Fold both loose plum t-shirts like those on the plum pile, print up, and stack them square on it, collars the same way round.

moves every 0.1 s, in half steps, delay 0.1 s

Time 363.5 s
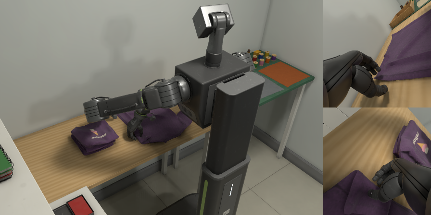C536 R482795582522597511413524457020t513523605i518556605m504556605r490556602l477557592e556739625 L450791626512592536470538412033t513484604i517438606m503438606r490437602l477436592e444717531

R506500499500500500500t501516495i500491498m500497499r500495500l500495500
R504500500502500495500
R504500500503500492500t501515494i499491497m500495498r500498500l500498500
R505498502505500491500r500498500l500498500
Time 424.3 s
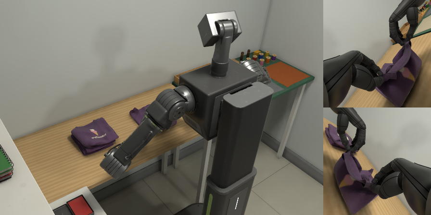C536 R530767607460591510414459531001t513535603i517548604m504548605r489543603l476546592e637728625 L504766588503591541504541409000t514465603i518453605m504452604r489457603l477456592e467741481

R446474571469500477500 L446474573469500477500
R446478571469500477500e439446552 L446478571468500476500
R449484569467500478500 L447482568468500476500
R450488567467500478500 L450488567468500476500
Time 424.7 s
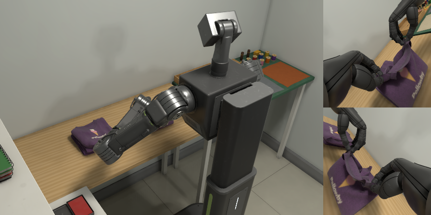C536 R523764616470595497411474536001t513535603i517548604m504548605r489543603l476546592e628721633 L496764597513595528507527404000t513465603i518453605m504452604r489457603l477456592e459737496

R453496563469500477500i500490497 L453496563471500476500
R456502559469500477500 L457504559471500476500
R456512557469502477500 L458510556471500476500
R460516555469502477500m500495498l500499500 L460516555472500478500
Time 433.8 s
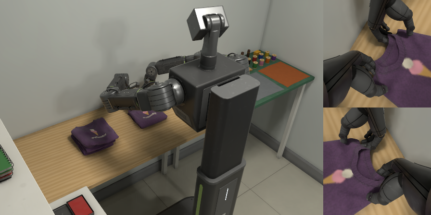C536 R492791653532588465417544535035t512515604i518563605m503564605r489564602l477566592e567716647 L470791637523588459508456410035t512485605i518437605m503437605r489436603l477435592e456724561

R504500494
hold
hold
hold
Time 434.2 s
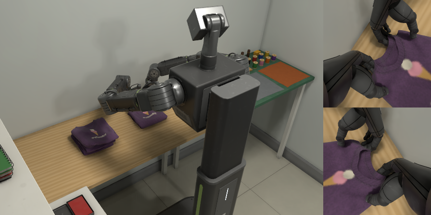C536 R492791652527590466417539539041t512512604i518566605m503566605r489567602l477569592e570716648 L471791637523590464512460409042t512488605i518433605m503433605r489433603l477432592e455725558

hold
R501500497501500502500 L501500497504498500500
R503504496504500507500 L502504495510498502500
R504508498507502514500 L502508495514496502500t501500500i500501500m500501500r500501500
R505512497509502518500 L502510495520496504500
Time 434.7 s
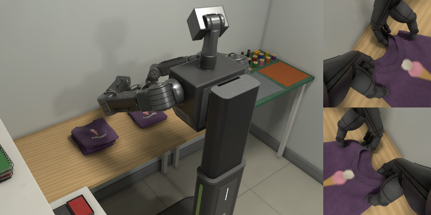C536 R492792652525591467416538540042t512512604i518566605m503567605r489567602l477569592e570716648 L471792637523591467513463408042t512488605i518433605m503433605r489433603l477432592e454726557

R505512497511504517500t500501500i500499500m500499500r500499500l500499499 L502510495520496504500t500499500
R505510497511504517500 L502510495520496504500t500499500
R505506496507502514500 L502508495517498503500t500496500i500502500m500501500r500504500l500503500
R503504496505502511500r500499500 L500506496512498501500t501490498i500505499m500503499r500506500l500506500
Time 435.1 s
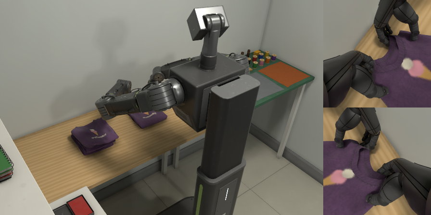C536 R492794652516595472414527543040t512513604i518566605m503566605r489566602l477567591e575717649 L471794637522595477515473405041t513487605i518434605m503434605r489434603l477432592e453728553

R503502496 Lt501484497i500508499m500505499l500506500
Lt500489498r500505500l500505500
Lt500496500i500503500r500504500l500504500
Lt500501501m500502500r500505500l500504500
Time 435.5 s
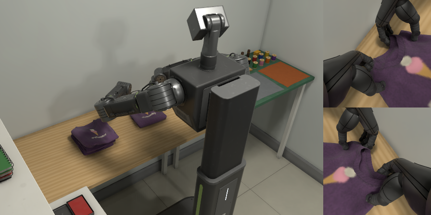C536 R493794652512596474413523544040t512513604i518565605m503566605r489566602l477567591e577718649 L471794636522596480516477404022t513475603i518441605m503438604r489440603l477438592e452729551

Lt500503501l500504500
hold
Lm500501501r500502500l500503500
Rm500499500r500500499 Lt499502501
hold
Rt500503500i500499500r500496500l500496500
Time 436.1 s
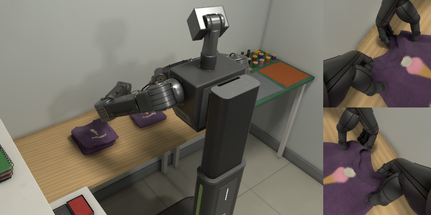C536 R493794652512596474413523544040t512513604i518565605m503565605r489566602l477568591e577718649 L471794636522596480516477404024t513478604i518441605m503440605r489445603l477444592e452729550

R503500496499500498500t501510499i500495500m500498500r500495500l500494500 Lm500501500r500501500l500501500
R505502496t501510499 Li500501501r500502500
R506502495498500496500t501509499i500495500m500497500r500496500l500496500
R506502495498498496500t500507499i500495500m500496500r500496500l500496500 Lm500501500l500501500
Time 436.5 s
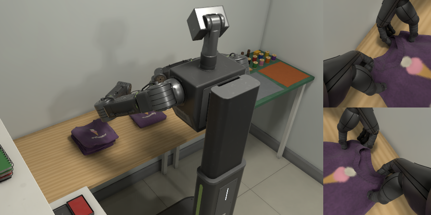C536 R493794652513595473414524544029t513521604i518561605m503563605r489561602l477562591e577718649 L471794636522596480516477404024t513478605i518442605m503441605r489447603l477445592e452729550

R507500496497498495500t500506499i500495499m500496500r500496500 Lt500499500i500501500m500502500r500501500
R507500496495498494500m500497500r500496500l500496500 L502500499498500501500
R505500496494498492500t500504499i500496499m500497500r500496500l500496500 L503500501491502500500t500500499m500501500r500498500l499498500
R505500496493498490500 L504500500486502498500t500497500i500503500m500501500r500498500l500499500
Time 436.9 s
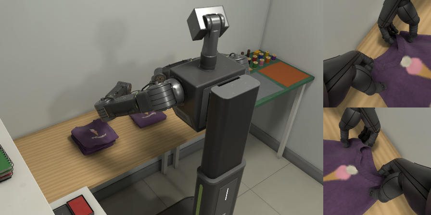C536 R494795651516595472414527543018t513527603i518556604m504559604r489556602l477558591e577718649 L471794636522596480516476404022t513478605i518443606m503443605r489448603l477446592e452729551

R505498496495498489500t500503499m500498500r500498500 L505500497483504497500t501490498i500506499m500502499r500501500l500502500
R505498496495498489500i500498500r500498500l500498500 L504498494483504497500t501483495i500510497m500504498
R505498496495498489500t500502500m500499500 L505498491485502496500t502480493i499511496m500506498r500504500l500503500
R506498495495498489500t500502500i500498500m500499500r500498500 L504498489488502497500l500502500
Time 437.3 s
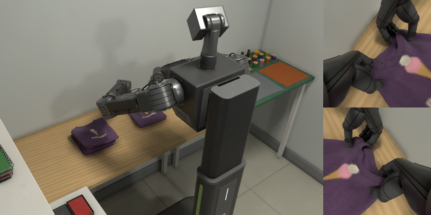C536 R495795651522592469415534541014t514529602i518554604m504556604r489553602l476555591e575718649 L472795636523593471514468406008t513468602i518449604m503445604r489448603l477447592e454728554

R506498495495498489500t500502500m500498500l500499500 L502498490490502498500e502490513
Rt500503500i500498500r500498500l500499500 L502498490493502499500i500506498m501503499l500501500
R505496497i500498500 L503498488t501490496i500507498r500501500l500501500
R505496497t500503499i500497499m500498500l500498500 L503498488l500502500
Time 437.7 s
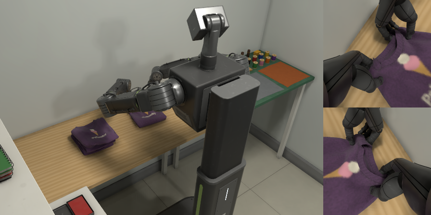C536 R495795650526590466417539539011t514530603i518553604m504555604r489551602l476553591e573718648 L472794635523591466512463408003t514465601i517450604m503448604r489450603l477448592e454727556

Rt500504499i500496499m500498500r500498500 L502498490500500500500t501490496m500503500r500502500
Rm500498500 Li500508498
Rt500504499m500498500l501499500 Lt501489496
Rt500504499i500497500l501499500 Lm500504499l500501500
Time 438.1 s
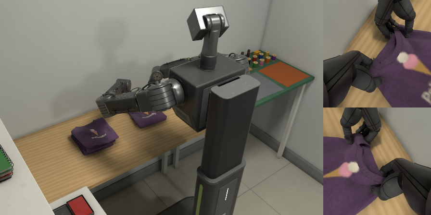C536 R496794650527590466417539539007t514533602i518551604m504553604r489550602l476552591e573717648 L472794633523591466512462408002t514464601i518450604m504449604r489452603l477450592e453726555

Rt500504499m500498500r500499500l500498500 Lt501488495i499509497r500501500
Rt500505498i500496499 Lm500505499r500502500l500502500
Rt500506498m500497499r500498500 Lt501488495i499510497
Ri499495499l500499500
Rt500506498 Lt501487495l500501500
Rt500507498 Li500510496m500504498r500501500
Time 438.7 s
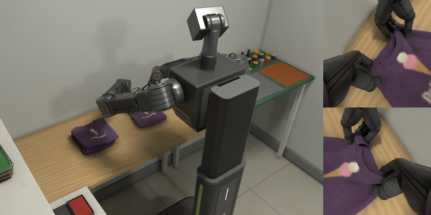C536 R496794650527590466417539539004t514534602i518550604m504551604r489548602l476550591e573717648 L472794633523591466512462408001t513465602i517451605m503450605r489454603l477452592e453726555

Ri500494498m500497499r500499500l500499500 Lm500505498
Rt500508497 Lt501486494i500511496l500501500
Rt500509497i500493498l500499500
Rm500497500r500499500
Rt500510496m500496499 Lr500501500
Rt501511496i500492497r500498500l500499500
Rm500495498l500498500
R503494496501500502500t501512495i500491497 L502494499
R503486496i499491497 L501486497503500501500
R503476496504500503500t500513495 L503474496504500503500
R503466496504500503500 L504466494504500505500
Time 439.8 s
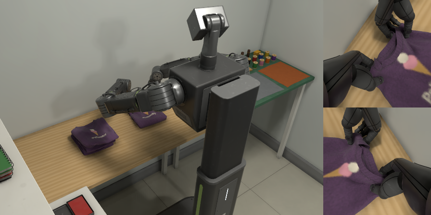C536 R496794650526590467417539539003t514534603i518549605m503549605r489545602l476546591e574717649 L472794633523591466512462408001t514464602i518451605m503451605r489456603l477454592e453726555

R505460496506500504500t501514494i500490496r500499500e511474513 L505462493504500505500
R506458495506500504500t501515493m500495498 L505458491506500504500
R505456493506500504500 L508458489506500504500
R508456489504500505500i499489496 L509458487506500504500
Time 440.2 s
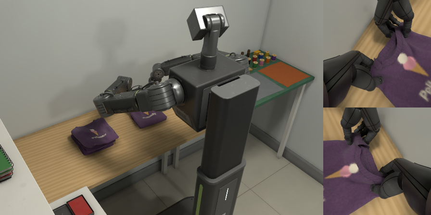C536 R496788650525592469416536540002t514534603i518549605m503549605r489545602l476546591e576714651 L472788633521592468513465407001t514464602i518451605m503451605r489456603l477454592e450724553

R508456489504500505500t501516493 L510458484504500505500
R511458486504500505500m501495498 L512460483504500505500
R511460486504500505500r500499500 L513464480504500505500
R510464484504500505500l500499500 L515468480505500502500
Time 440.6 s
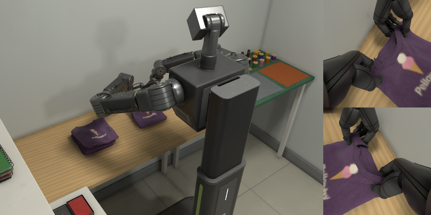C536 R497782649522593472415533541002t514535603i518550605m503549605r489545602l476546591e579710652 L474782631519594471514469406001t514464602i518451605m503451605r489456603l477454592e448722549

R509472487504500503500m500494498 L511474481
R508482489 L507482488503500501500t501486494
hold
Ri499488496 L503496496
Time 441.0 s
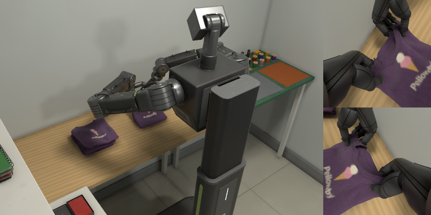C536 R498777647521594474415530542002t514535603i518550605m503549605r489544602l476545591e582708654 L475778628518595474515471405001t514464602i518451605m503451605r489456603l477454592e446721547

Ll499501500
hold
Rr500499500
R503492496t501517493i499488495 L503494496
R506482490503500501500 L506484490503500501500
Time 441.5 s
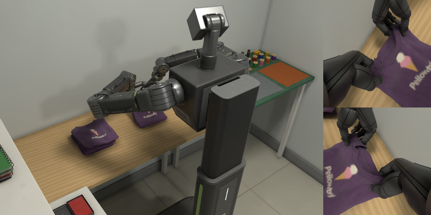C536 R499777647521594474415530542002t514535603i518549606m503549605r489544602l476545591e582708654 L475777628518595474515471405001t514464603i518450605m503451605r489456603l476454592e445721546

R512472483506500504500m501494498l500499500 L512474483504502505500
R516464474507500505500 L517468476507502505500
R523460469507500505500 L522464472507502505500
R525460465507500505500i500487495e524476508 L523464469507500505500i499512496
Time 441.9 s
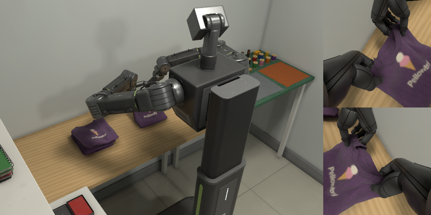C536 R500773644519595477414528543002t514535603i517549605m503549605r489543602l476544591e585706654 L477774626516596476515474405001t514464603i518450605m503451605r489456603l476455592e444720545

R525460465510500506500r500499500e521476507 L524464468507500505500
R527464464510500506500e523482506 L525466465508500507500t501486494e488490479
R526466463510500506500 L525470465510500506500m501505498r500501500e488488479
R527470464507500505500 L524474466508500507500t501485493
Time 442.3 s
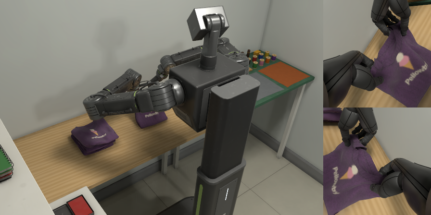C536 R503767640516597481413523544002t514535603i518549606m504549605r489543602l476544591e589703656 L480769622513597480515478404001t514464603i518451605m503451605r489456603l476455592e442719541

R523476469506500504500 L520480472506500504500
R515486480504500503500 L514486482m500505498
hold
hold
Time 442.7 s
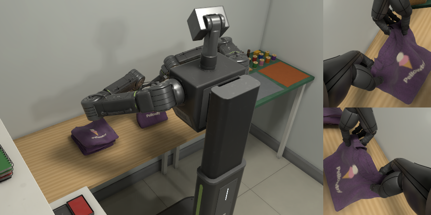C536 R507764635513598485413519545002t514535603i518549606m504549606r489542602l476544591e592702656 L483766618510598484516483403001t514464603i518451605m504451605r489457603l476455592e441718538

hold
hold
hold
R510486488501500502500 L511486486504500503500e495486498
R518472478504500503500 L519474475504500505500e487470495
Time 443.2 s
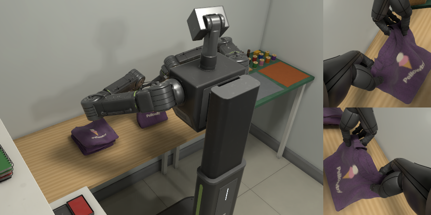C536 R507763635513598485413519545002t514535603i518549606m504549606r489542602l476544591e592702656 L483765617510598484516482403001t514464603i518451605m503451605r489457603l476455592e441718538

R523460469506500504500 L524462466507500505500e483458493
R522454463507498505500 L524458462507500505500e480450492
R516450463507498505500 L515452462507500505500e480448487
R508448461507500505500 L504450462507502505500e480442483
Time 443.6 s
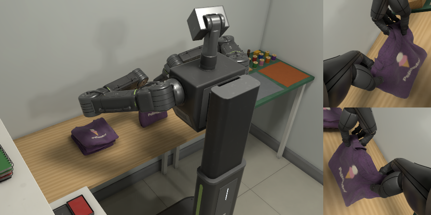C536 R510758631511599488412515545002t514535603i518549606m504549606r489542602l476544591e594700656 L487760613507599488517487402001t514464603i518450605m503451605r489457603l476455592e438712537

R498444459506500504500e479470503 L491444462507502505500e479442470
R487440455506500504500e462450503 L483440461e480440463
R480440450504500505500e447428501 L474440457504500505500e483440455
R474442446504500505500e437416495 L470442452e483444442
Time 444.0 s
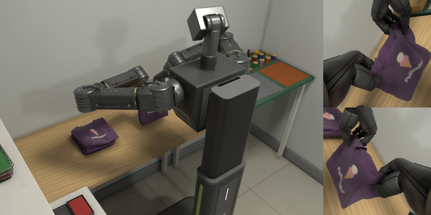C536 R509749624508599492412511546002t514535603i518549606m504549606r489542602l476544591e592696657 L485751607504600492516491402001t514464603i518450605m503451605r489457603l476455592e435703533

R470452443504500503500e428418489 L466452448504500503500
R467462442504502503500e422426482 L465462446504502503500
R464472444e422434478 L463472447
R459480444503504501500e417440471 L458480447501504502500
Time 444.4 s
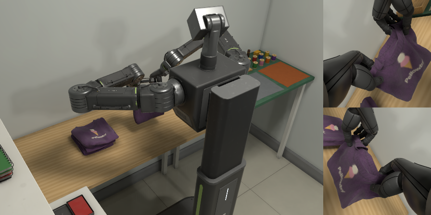C536 R504742616506600494412508546002t514535603i518549606m504549606r489542602l476544591e581683656 L479744599503600494516494401001t514464603i518450605m503451605r489457603l476455592e433696523

R456484446m500493497e416444465 L453484449501504502500
R452486448501504502500e418444460 L451488450501506502500
R451488450501506502500e420448454 L448490452
R450490451e425464456 L447490455501504502500
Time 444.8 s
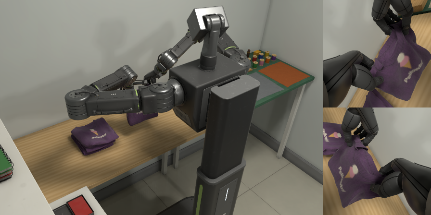C536 R496739608506600495413508548002t514535603i518549606m503549606r489542602l476544591e568674651 L472742592502600495514495401001t514464603i518450605m503451605r489457603l476455592e433693509

R449494454501506502500e428480457 L446492457501504502500
R449494456t501517492 L447494459500504500500
R451496459501504502500 L448496461500504500500
R456496464 L451496464500504500500
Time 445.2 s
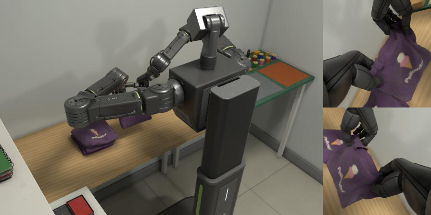C536 R488738601506600495414507551002t514535603i518549606m503549606r489542602l476544591e557669644 L463741585501600495511495401001t514464603i517450605m503451605r489457603l476455592e436692496

R469498473 L467496474
R483498484
L495498494501500502500
hold
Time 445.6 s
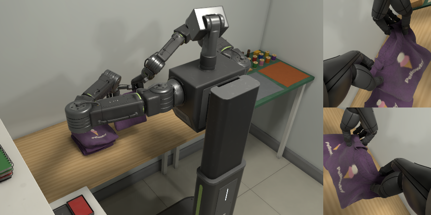C536 R483738596505600495415507552002t514535603i518549606m503549606r489542602l476544591e550669640 L457740581501600495510495401001t514464603i517450606m503451605r489457603l476455592e438691488

hold
hold
hold
B500501500
B500507502
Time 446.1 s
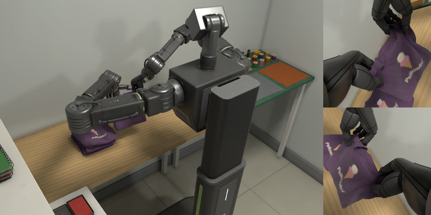C536 R482738596505600495415507552002t514535603i518549606m503549606r489542602l476544591e550670640 L457740581501600496510496401001t514464603i517450606m503451605r489457603l476455592e439691487

B500519506
B501533509
R494500492502502499500 B501544512
B501550514
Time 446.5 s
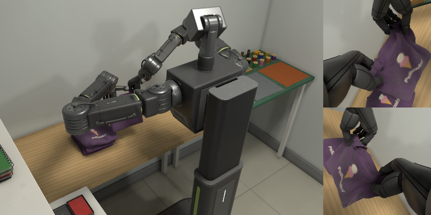C536 R477738592504600495414506550002t514535603i518549606m503549606r489542602l476544591e542670635 L452740576500600495512495401001t514464603i517450606m503451605r489457603l476455592e433691481

B500550514
B500546513
L511496504 B500537511
B501526507
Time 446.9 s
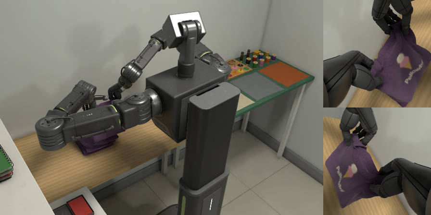C536 R456738575506600496412507548001t514535603i518549606m503549606r489542602l476544591e521670622 L431741558501600496516496401001t514464603i518450606m503451605r489457603l476455592e419691464

B501512503
hold
hold
hold
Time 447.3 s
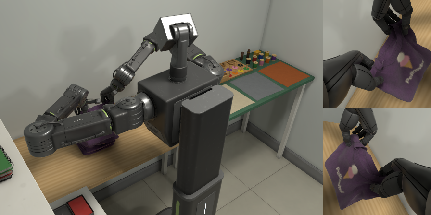C536 R450738570505600496412507546001t514535603i518549606m503549606r489542602l476544591e515669618 L426741553501600496517496402001t514464603i518450606m503451605r489457603l476455592e414691459

hold
hold
hold
hold
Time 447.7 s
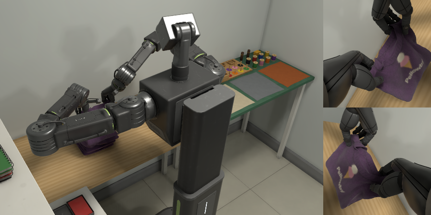C536 R451738570505600496412507546001t514535603i518549606m503549606r489542602l476544591e515670618 L426740553501600496517496402001t514464603i518450606m503451605r489457603l476455592e414691458

hold
hold
hold
hold
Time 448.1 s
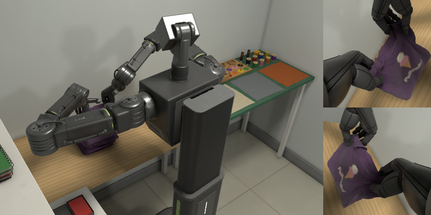C536 R451738570505600496412507546001t514535603i518549606m503549606r489542602l476544591e515670618 L426740553501600496517496402001t514464603i518450606m503451605r489457603l476455592e414691459

hold
hold
hold
hold
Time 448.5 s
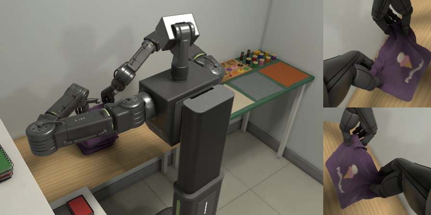C536 R451738570505600496412507546001t514535603i518549606m503549606r489542602l476544591e515670618 L426741553501600496517496402001t514464603i518450606m503451605r489457603l476455592e414691458

hold
hold
hold
hold
